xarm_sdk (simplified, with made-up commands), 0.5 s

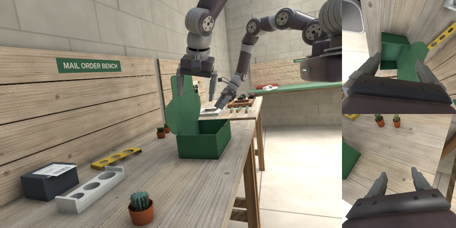R 545 -335 116, 59 35 -73, 51 -86 0, 66. L 481 271 249, 28 -35 -90, 96 10 26, 94. Base. Camera 254 957 301, 42 -89 -15, -90 -41 -13
right.set_servo_cartesian([545.5, -334.7, 116.3, -179.7, -43.2, 30.5])
right.set_gripper_position(597)
left.set_servo_cartesian([481.2, 270.9, 249.4, 163.8, 21.1, 89.9])
left.set_gripper_position(850)
base.move(0.0, 0.0, 0.0)

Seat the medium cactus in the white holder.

right.set_servo_cartesian([550.8, -333.1, 113.5, -179.6, -42.9, 30.5])
left.set_servo_cartesian([487.1, 272.4, 246.2, 164.1, 21.2, 90.0])
base.move(97.9, 31.3, 8.2)
